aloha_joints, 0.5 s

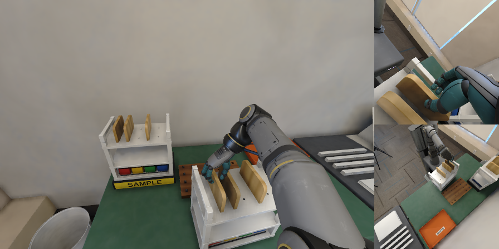R joints 6 -8 -7 102 30 97 -109, 339 17 1046, 1 -7 -100, -11 99 -7, 22, tips 13 22 105, 18 56 105, 3 57 105. Torso joints 443. Base. Camera 29 148 1438, 85 -10 -52, -12 -99 0
[0.111, -0.137, -0.119, 1.774, 0.532, 1.692, -1.900, 0.27, 0.013, 0.022, 0.105, 0.018, 0.056, 0.105, 0.003, 0.057, 0.105, 0.443, 0.000, 0.000, 0.000]

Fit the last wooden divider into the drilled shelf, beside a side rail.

[0.111, -0.210, -0.129, 1.599, 0.550, 1.911, -1.777, 0.27, 0.013, 0.021, 0.105, 0.018, 0.056, 0.105, 0.003, 0.057, 0.105, 0.443, 0.000, 0.000, 0.000]
